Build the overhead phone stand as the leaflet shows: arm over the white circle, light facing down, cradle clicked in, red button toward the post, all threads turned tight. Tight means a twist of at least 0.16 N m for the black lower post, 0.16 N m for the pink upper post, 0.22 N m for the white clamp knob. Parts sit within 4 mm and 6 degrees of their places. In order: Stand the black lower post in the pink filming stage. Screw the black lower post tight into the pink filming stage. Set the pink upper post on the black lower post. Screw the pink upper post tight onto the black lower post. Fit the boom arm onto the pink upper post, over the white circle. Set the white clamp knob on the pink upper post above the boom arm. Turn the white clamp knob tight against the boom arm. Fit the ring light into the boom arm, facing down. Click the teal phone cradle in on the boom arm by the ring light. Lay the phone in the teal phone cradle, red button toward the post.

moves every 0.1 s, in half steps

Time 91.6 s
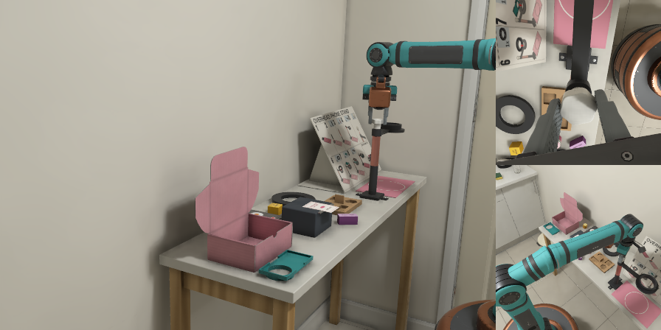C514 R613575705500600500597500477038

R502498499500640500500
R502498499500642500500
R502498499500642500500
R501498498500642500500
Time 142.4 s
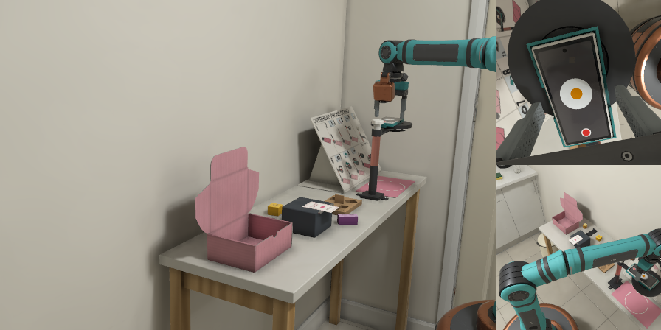C514 R630571734500600499585500448082

R530386480
R535396476
R531418479
R521448485
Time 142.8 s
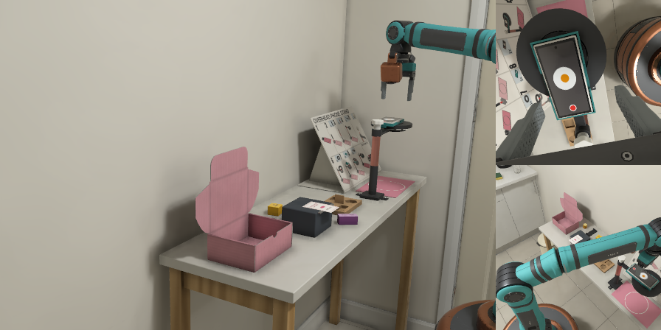C514 R635555731500600500585500448082

R512474493
hold
hold
hold
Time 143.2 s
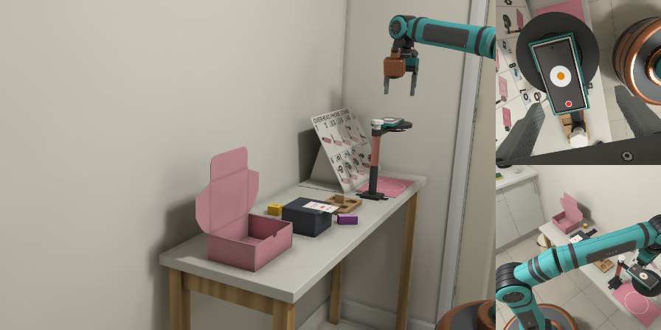C514 R637552730500600499585500448082

hold
hold
hold
hold
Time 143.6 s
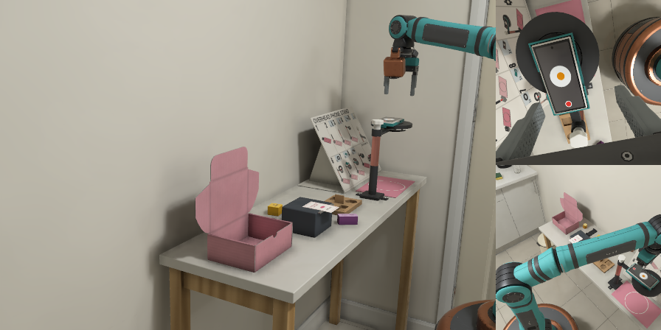C514 R637552730500600499585500448082

hold
hold
hold
hold
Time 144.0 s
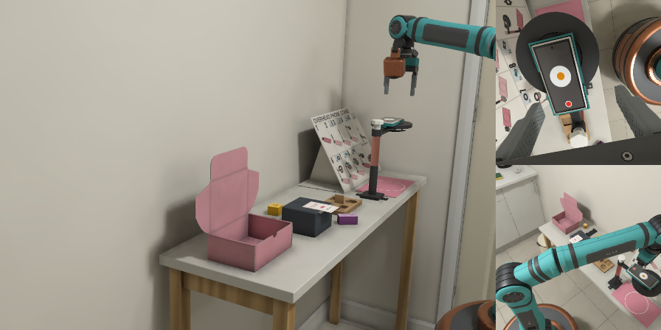C514 R637552730500600499585500448082

done
